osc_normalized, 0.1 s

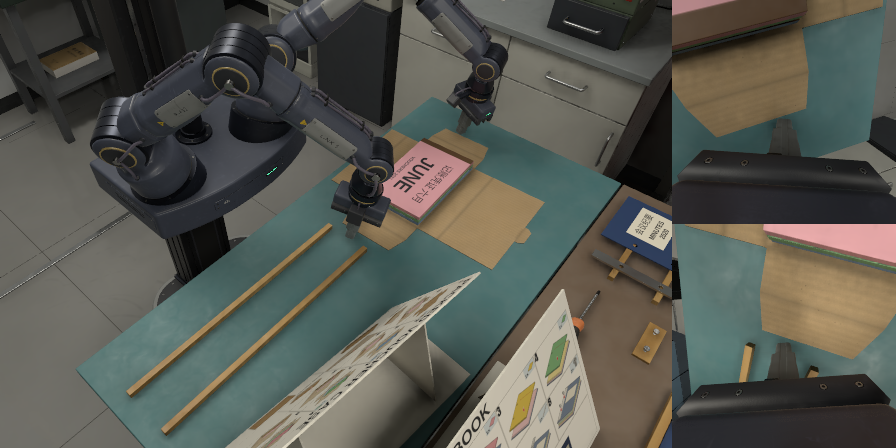R 438 52 13, -18 -8 -98, 91 37 -19, 0. L 420 526 13, -19 6 -98, -93 30 19, 0. Base. Camera 935 -561 902, -45 51 -74, 75 66 0

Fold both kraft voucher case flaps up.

[0.001, 0.021, 0.005, 0.000, 0.000, 0.000, 1.00, -0.003, -0.018, 0.006, 0.000, 0.000, 0.000, 1.00, 0.000, 0.000, 0.000]
